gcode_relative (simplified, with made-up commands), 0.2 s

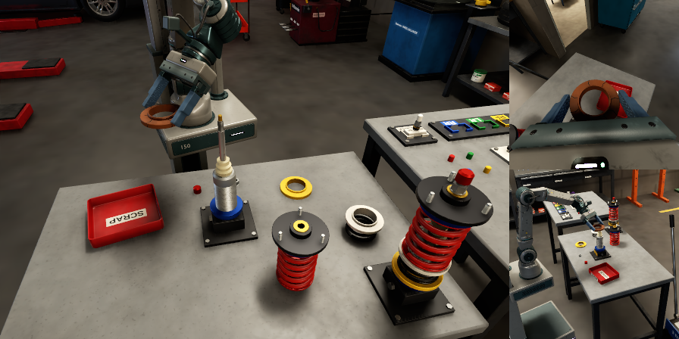R 520 -170 305, 28 -71 -64, -93 -37 1, 90. Base. Camera 1134 -256 618, -71 34 -62, 43 90 0

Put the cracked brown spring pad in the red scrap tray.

G91 G1 X-12.7 Y-27.7 Z-47.9 A-0.1 B-0.1 C-5.3 S80.5
